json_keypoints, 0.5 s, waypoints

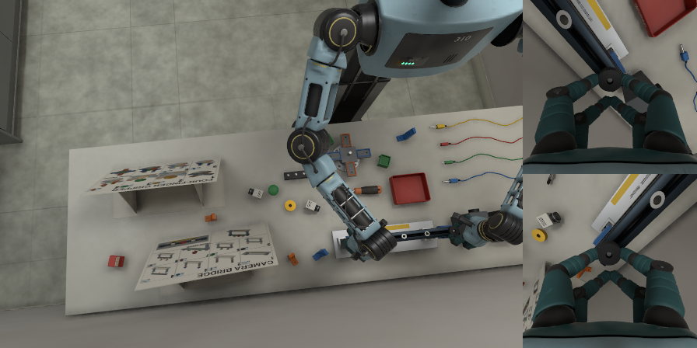R 554 -155 208, 0 0 -100, 72 69 0, 24, tips 19 -21 130, 19 19 131, -19 5 130, -19 -5 130. L 546 183 207, 0 0 -100, -81 59 0, 24, tips 19 20 130, 19 -20 131, -19 -4 131, -19 6 130. Base. Camera 565 -458 1315, -23 3 -97, 9 100 1
{"right": {"points": [554.7, -154.8, 328.2, 538.6, -169.8, 208.3, 570.4, -139.5, 208.2], "thumb": [18.5, -20.9, 130.3], "index": [18.6, 19.2, 130.9], "middle": [-18.6, 5.5, 129.8], "ring": [-18.6, -4.9, 129.9]}, "left": {"points": [545.8, 183.0, 327.3, 528.3, 196.1, 207.3, 563.5, 170.2, 207.3], "thumb": [18.7, 20.0, 130.5], "index": [18.6, -19.9, 131.1], "middle": [-18.6, -4.1, 131.0], "ring": [-18.6, 6.2, 130.4]}, "base": [0.0, 0.0, 0.000]}

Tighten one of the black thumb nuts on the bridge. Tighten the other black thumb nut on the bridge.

{"right": {"points": [531.6, -158.6, 328.3, 518.9, -151.1, 208.3, 544.2, -165.5, 208.3], "thumb": [18.6, -8.1, 125.4], "index": [18.6, -3.1, 121.9], "middle": [-18.6, -13.7, 118.6], "ring": [-18.6, 14.2, 118.7]}, "left": {"points": [553.7, 162.9, 327.4, 557.6, 176.2, 207.3, 549.2, 148.8, 207.4], "thumb": [18.6, 5.8, 125.9], "index": [18.6, 3.6, 121.4], "middle": [-18.6, 17.5, 118.0], "ring": [-18.6, -14.0, 118.7]}, "base": [0.0, 0.2, 0.000]}
